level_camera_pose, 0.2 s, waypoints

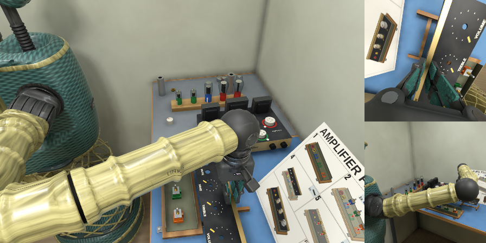R 103 570 367, 1 100 -1, -100 1 -8, 12. Base. Camera 685, -3 64 76, 100 5 0
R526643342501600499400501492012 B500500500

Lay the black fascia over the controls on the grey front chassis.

R515640350500600500400500491000
